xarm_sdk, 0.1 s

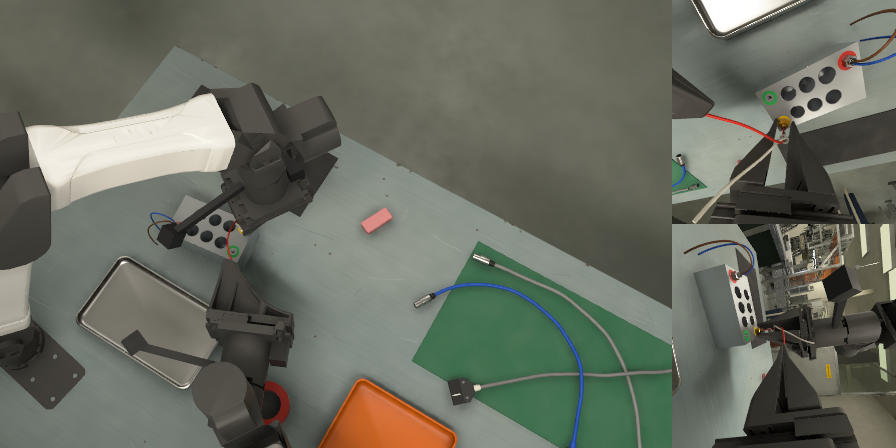R 307 120 113, 83 54 -11, 9 6 99, 0. L 373 161 65, 1 -1 -100, 37 93 0, 18. Camera 198 -151 962, 27 23 -94, 64 -77 0
right.set_servo_cartesian([307.1, 120.3, 112.8, 96.4, 0.1, 122.9])
right.set_gripper_position(0)
left.set_servo_cartesian([373.0, 160.5, 64.7, -179.9, 0.9, 158.0])
left.set_gripper_position(201)

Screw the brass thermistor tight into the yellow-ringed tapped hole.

right.set_servo_cartesian([307.0, 120.3, 112.7, 96.3, 0.1, 122.9])
left.set_servo_cartesian([373.4, 161.3, 64.7, -180.1, 0.9, 153.3])
left.set_gripper_position(251)
